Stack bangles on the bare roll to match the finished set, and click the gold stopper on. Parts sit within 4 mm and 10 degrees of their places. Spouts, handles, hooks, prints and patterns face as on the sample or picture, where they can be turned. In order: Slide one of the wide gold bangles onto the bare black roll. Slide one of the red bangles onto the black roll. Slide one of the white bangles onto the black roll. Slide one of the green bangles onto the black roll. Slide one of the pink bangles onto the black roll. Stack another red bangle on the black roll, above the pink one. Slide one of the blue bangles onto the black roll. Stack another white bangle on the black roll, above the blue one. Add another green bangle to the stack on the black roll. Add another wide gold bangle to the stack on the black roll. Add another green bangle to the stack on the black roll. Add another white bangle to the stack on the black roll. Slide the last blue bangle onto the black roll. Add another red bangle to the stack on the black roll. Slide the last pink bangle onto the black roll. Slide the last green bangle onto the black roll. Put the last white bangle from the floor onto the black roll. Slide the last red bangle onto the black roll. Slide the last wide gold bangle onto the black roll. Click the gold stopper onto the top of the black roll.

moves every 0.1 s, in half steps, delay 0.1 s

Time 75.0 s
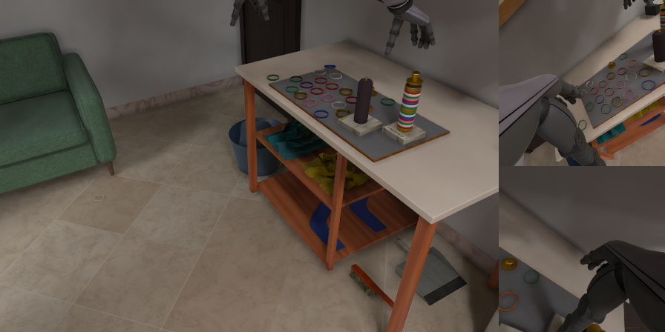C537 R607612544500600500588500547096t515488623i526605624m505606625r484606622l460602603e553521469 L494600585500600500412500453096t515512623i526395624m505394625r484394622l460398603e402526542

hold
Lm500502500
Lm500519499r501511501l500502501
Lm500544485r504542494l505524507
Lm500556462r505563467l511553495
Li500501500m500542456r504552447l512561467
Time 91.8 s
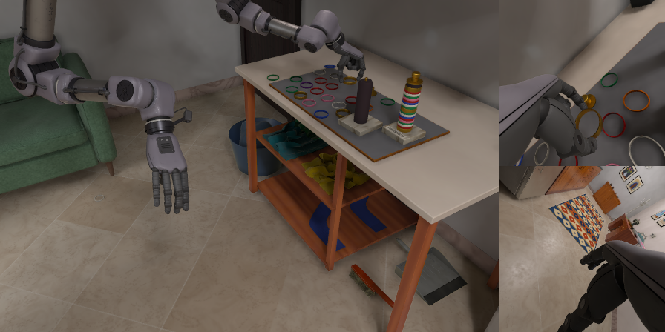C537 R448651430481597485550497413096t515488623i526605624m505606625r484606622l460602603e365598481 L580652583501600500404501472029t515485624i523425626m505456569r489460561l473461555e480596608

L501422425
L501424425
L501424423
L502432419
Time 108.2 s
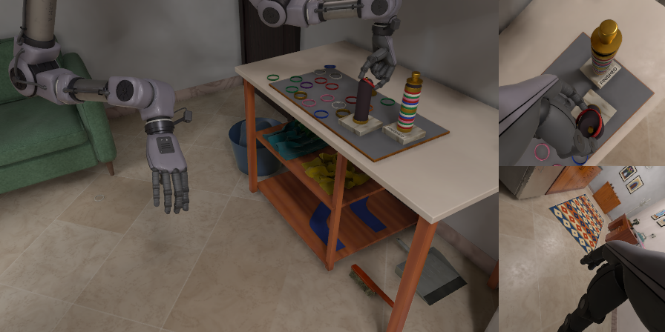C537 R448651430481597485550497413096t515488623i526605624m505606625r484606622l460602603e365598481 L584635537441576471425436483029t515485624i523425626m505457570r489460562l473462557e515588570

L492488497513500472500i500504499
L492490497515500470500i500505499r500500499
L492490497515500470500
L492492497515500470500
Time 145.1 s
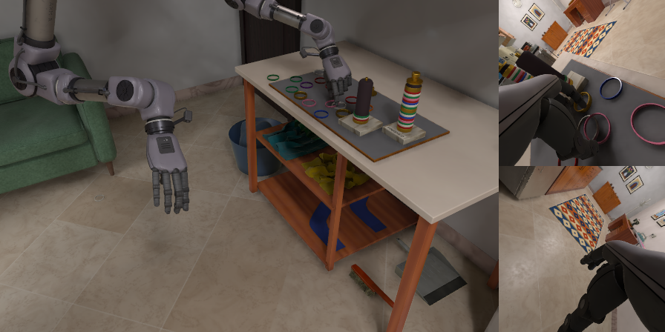C537 R448651430481597485550497413096t515488623i526605624m505606625r484606622l460602603e365598481 L565665569516599497480506598036t515489624i524419626m505457575r489460566l473462560e485588620

hold
hold
L500512500
L498524502
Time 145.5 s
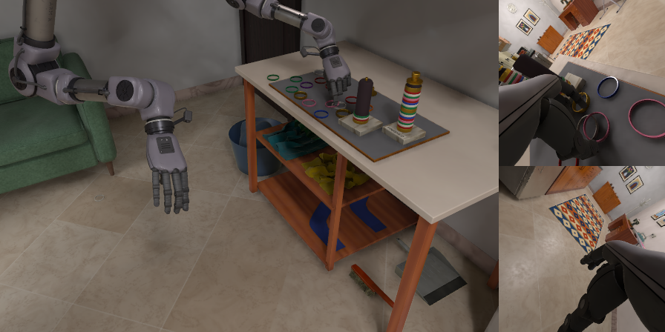C537 R448651430481597485550497413096t515488623i526605624m505606625r484606622l460602603e365598481 L565665570516599497483506598036t515489624i524419626m505457575r489460566l473462560e485587620

L498524502
L498516500
L500508500
hold
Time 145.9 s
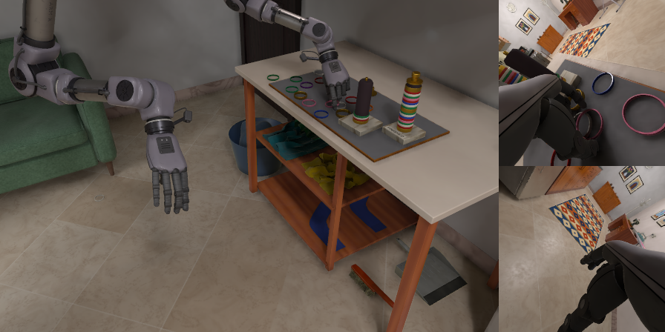C537 R448651430481597485550497413096t515488623i526605624m505606625r484606622l460602603e365598481 L565669570516599497483506598036t515489624i524419626m505457575r489460566l473462560e485589618

hold
Lt500496500i500503500
Lt500492500i499507500
L500502500t500489500i499510500
Lt500495500i500503500m500500499r500500499l500500499
Lt500495500i500502500m500500497r500500497l500500498
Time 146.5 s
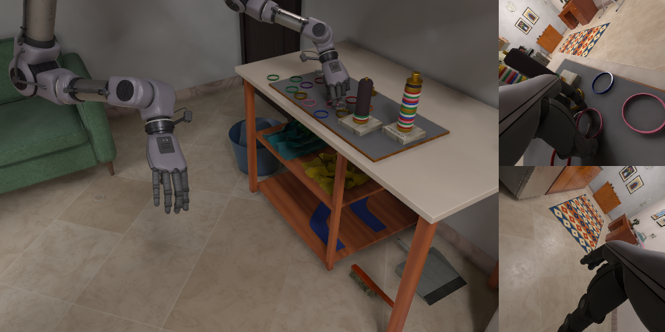C537 R448651430481597485550497413096t515488623i526605624m505606625r484606622l460602603e365598481 L565669570516599497483505598031t515486624i523424626m505457575r489460566l473462560e485589617

Lt500494499i500503499l500500497
Lm500500497r500500497
Lm500500497r500500497l500500498
Lt501493500m500500497r500499498l500499498
hold
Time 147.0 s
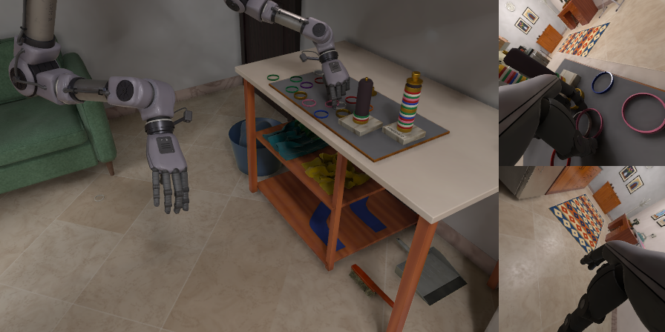C537 R448651430481597485550497413096t515488623i526605624m505606625r484606622l460602603e365598481 L565669570516599497483505598030t515486624i523425625m505457571r489460562l473462557e485589617

Lr500499499
hold
L500492498498498500500
L501470496498494500500
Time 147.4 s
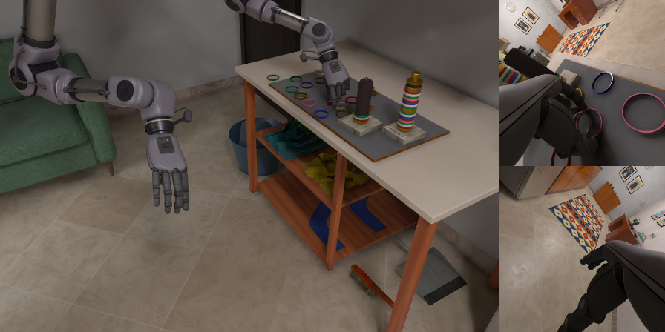C537 R448651430481597485550497413096t515488623i526605624m505606625r484606622l460602603e365598481 L565669570516599498483505598030t515486624i523425625m505457569r488459561l473461555e485589617

L503454492498486502500
L506450489495476503500t500496500i500505500
L509452483495466505500
L512452480495462505500
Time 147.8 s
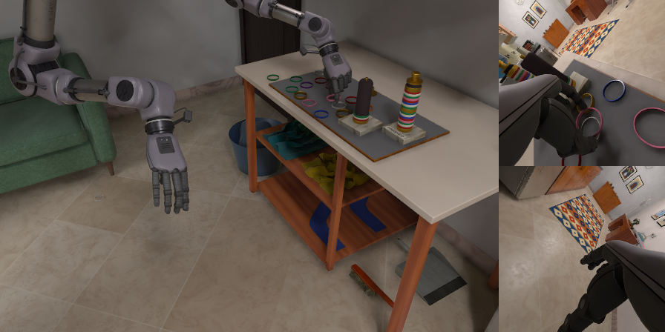C537 R448651430481597485550497413096t515488623i526605624m505606625r484606622l460602603e365598481 L566661569515599497473507596029t515484625i523424626m505457569r488459561l473461555e484587622

L512452478497462508500
L512454480496462510500
L512454480496460510500
L509454481498460510500
